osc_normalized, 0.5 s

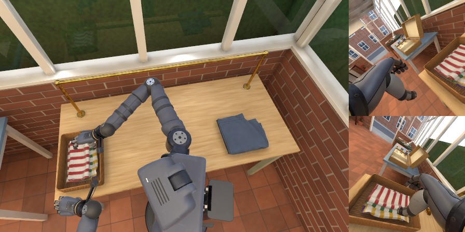R 565 -194 251, 27 15 -95, 94 17 29, 70, tips 15 4 124, 21 89 125, 4 89 125, -12 90 122, -27 89 109. L 528 69 251, 30 -10 -95, -95 -6 -29, 70, tips 15 -4 124, 21 -89 125, 4 -89 125, -13 -90 122, -28 -91 108. Base. Camera 65 113 1273, 4 -49 -87, -99 -14 3

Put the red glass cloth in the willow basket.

[-0.203, 0.239, 0.180, 0.015, -0.079, -0.085, -0.46, 0.000, 0.000, 0.000, 0.000, 0.000, 0.000, 0.000, 0.000, 0.000, 0.000, 0.000, 0.000, 0.000, 0.000, 0.000, -0.129, 0.368, 0.183, 0.004, -0.079, -0.059, -0.45, 0.000, 0.000, 0.000, 0.000, 0.000, 0.000, 0.000, 0.000, 0.000, 0.000, 0.000, 0.000, 0.000, 0.000, 0.000, 0.000, 0.000, 0.000]
